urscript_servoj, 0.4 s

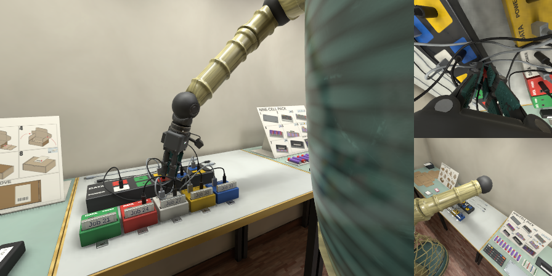R joints 109 43 35 118 62 37 -118, 668 -212 856, 28 12 -95, -42 91 0, 11. Torso joints 755. Base. Camera 153 178 1096, 65 -74 -20, -75 -66 -2
servoj([1.9048, 0.7440, 0.6192, 2.0543, 1.0782, 0.6436, -2.0529])
rq_move(231)
set_torso([0.755])
set_base([0.000, 0.000, 0.0000])

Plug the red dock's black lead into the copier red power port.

servoj([1.8718, 0.7349, 0.6207, 2.0318, 1.0756, 0.6346, -2.0568])
rq_move(255)
